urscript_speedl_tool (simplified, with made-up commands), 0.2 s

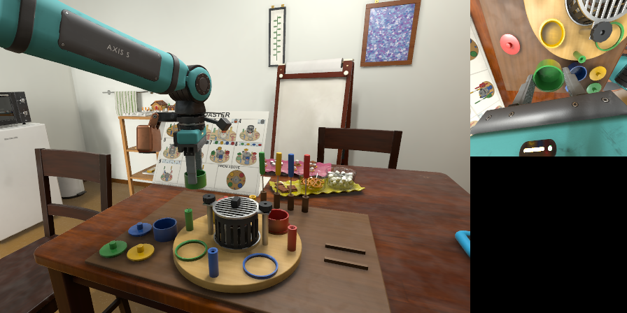R -107 220 631, 0 100 1, -8 1 -100, 55. Camera 359, -1 27 96, 100 3 0

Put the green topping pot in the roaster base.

speedl(in_tool([0.021, 0.218, -0.066, -0.02, -0.01, -0.35]), a=5)
rq_move(142)
